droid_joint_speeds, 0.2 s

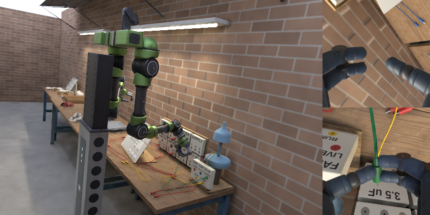R joints -14 -6 101 -46 -80 -85, 490 -208 166, 27 -2 -96, -28 96 -10, 2, tips 0 -9 126, 12 10 130, -12 11 130. L joints 58 -4 140 0 -105 -90, 360 504 420, 75 -1 -66, -48 69 -55, 24, tips 0 21 130, 12 -20 131, -12 -20 131. Torso joints 822. Base. Camera -592 -1460 808, 54 82 -19, 84 -53 13

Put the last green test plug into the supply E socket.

[-0.03, 0.69, -0.69, -0.21, -0.59, 0.07, 1.00, 0.000, 0.000, 0.000, 0.000, 0.000, 0.000, 0.000, 0.000, 0.000, 0.00, 0.00, 0.00, 0.00, 0.00, 0.00, 0.81, 0.000, 0.000, 0.000, 0.000, 0.000, 0.000, 0.000, 0.000, 0.000, 0.000, 0.000, 0.000, 0.00]
